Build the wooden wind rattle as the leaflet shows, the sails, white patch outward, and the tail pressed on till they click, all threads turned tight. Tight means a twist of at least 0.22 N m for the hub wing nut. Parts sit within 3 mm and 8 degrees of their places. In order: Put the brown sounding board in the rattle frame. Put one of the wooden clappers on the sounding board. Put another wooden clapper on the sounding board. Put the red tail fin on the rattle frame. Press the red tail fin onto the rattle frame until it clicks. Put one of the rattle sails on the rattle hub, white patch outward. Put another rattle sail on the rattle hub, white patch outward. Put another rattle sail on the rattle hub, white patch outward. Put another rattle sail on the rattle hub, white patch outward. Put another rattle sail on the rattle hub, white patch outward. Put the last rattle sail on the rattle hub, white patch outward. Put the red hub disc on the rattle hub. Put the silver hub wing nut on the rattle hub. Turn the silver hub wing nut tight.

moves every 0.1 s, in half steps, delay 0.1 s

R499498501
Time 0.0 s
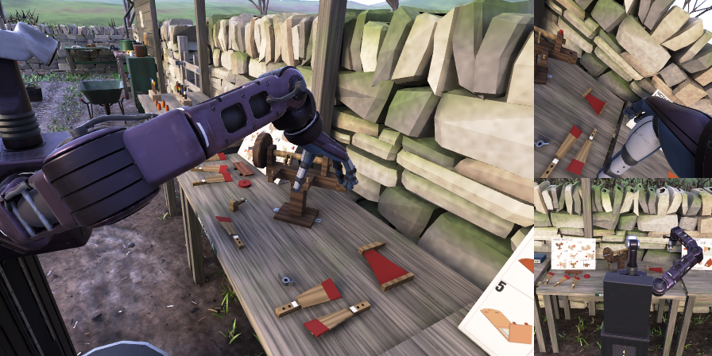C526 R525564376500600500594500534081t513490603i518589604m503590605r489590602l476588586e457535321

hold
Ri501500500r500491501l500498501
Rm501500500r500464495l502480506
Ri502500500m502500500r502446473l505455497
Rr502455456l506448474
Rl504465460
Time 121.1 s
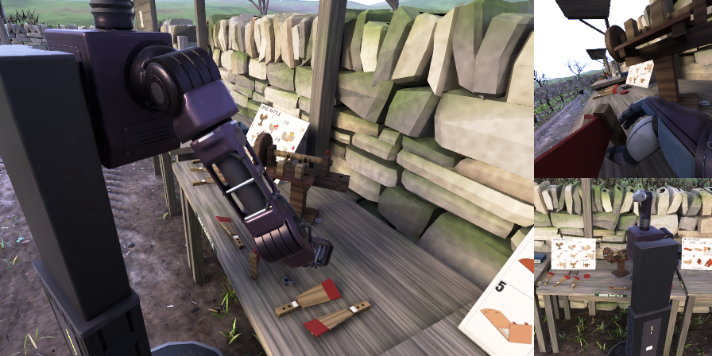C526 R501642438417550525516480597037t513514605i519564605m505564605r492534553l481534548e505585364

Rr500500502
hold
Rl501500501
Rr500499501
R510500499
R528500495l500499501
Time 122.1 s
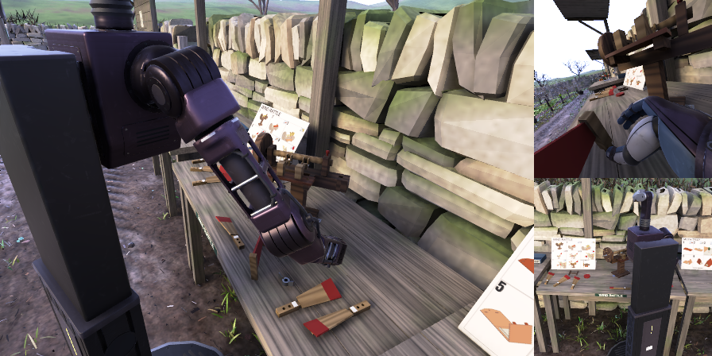C526 R512637436417550525517480597037t513514605i519564605m505564605r492533556l482533550e511581365

R575428480486512488500
R582446476480518483500
R588462476476522478500
R590470475474524475500
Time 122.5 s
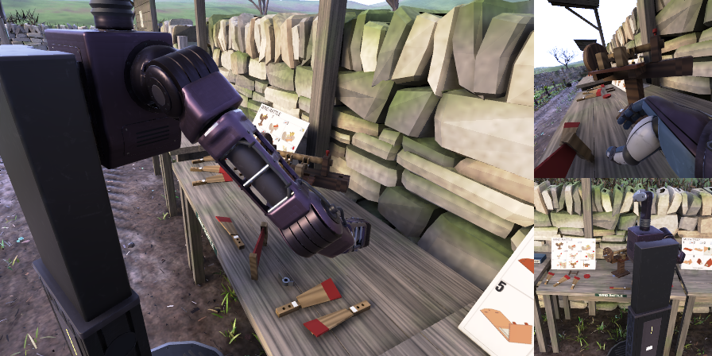C526 R527627433424560526524488596037t513514605i519564605m505564605r492533556l482533550e518573356

R587472475474524475500
R584472475474524475500
R580470476474524475500
R578470474475524474500
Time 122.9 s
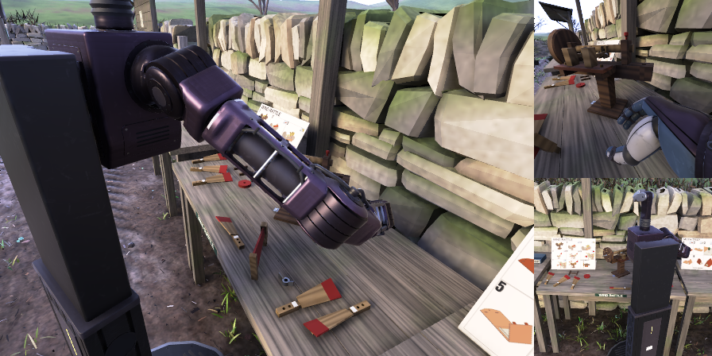C526 R547621427442578525540501592037t513514605i519564605m505564605r492533556l482533550e526560348

R573470472475524474500e527440479
R570472472474524475500e526440483
R567472471474524475500
R563472473474524475500
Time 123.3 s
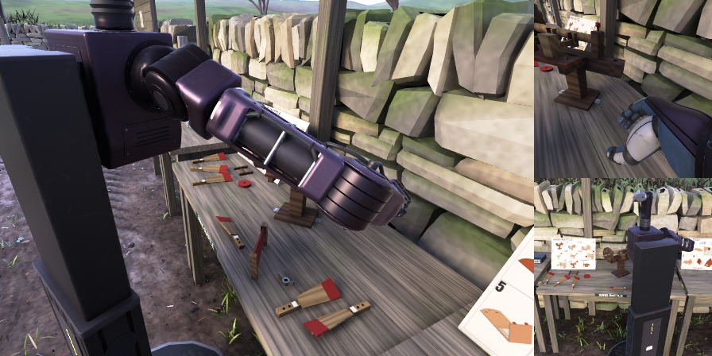C526 R562616422460590518555508583037t513514605i519564605m505564605r492533556l482533550e530549345

R558472471474524475500
R556472471474524475500
R556472471474524475500
R554474470474524475500
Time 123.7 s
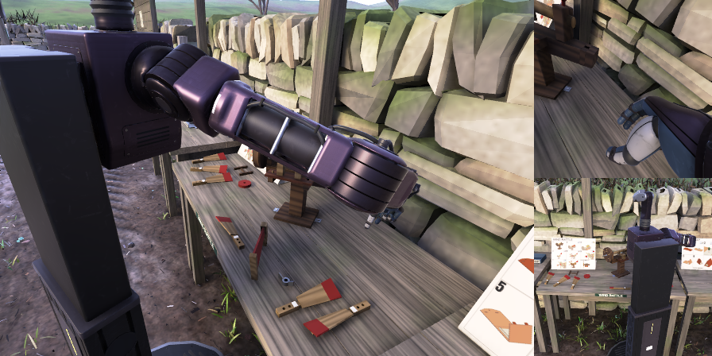C526 R572612416475597508567511573037t513514605i519564605m505564605r492533556l482533550e532543344

R550474468474524475500
R546474467472524474500
R542472468472524474500
R539474468474524475500
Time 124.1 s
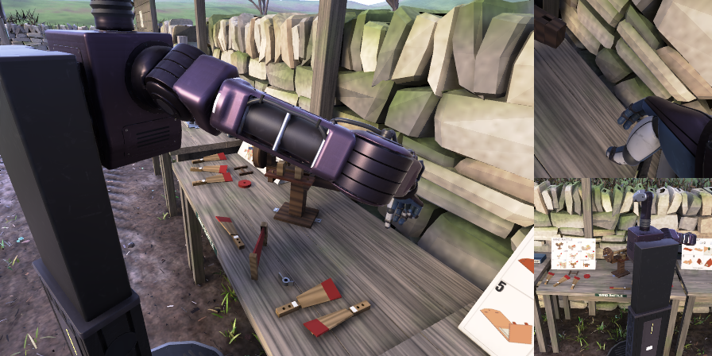C526 R584606409494599491581510557037t513514605i519564605m505564605r492533556l482533550e533540344

R536476468474524475500
R533478468474524475500
R527478471476522478500
R522480474479518481500
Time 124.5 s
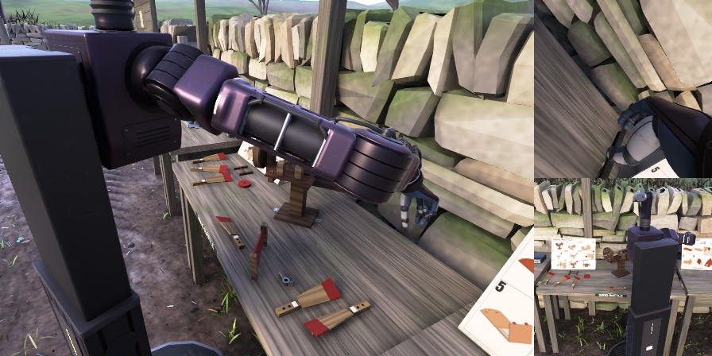C526 R592602402507596475591504542037t513514605i519564605m505564605r492533556l482533550e534540346

R516484479483514486500
R510488485486510488500
R506492492492506491500
hold
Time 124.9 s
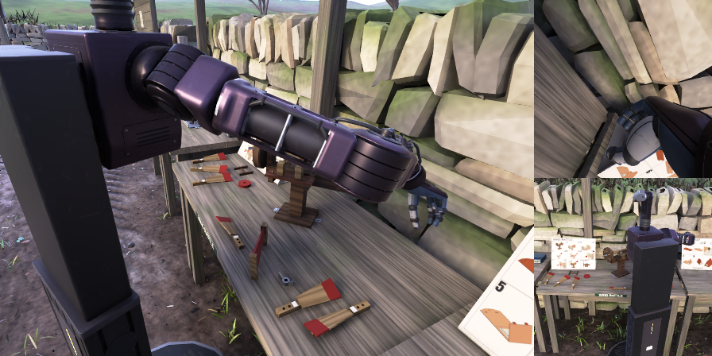C526 R595599398513593465594500535037t513514605i519564605m505564605r492533556l482533550e534541348

hold
hold
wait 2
B500504498
B501510495
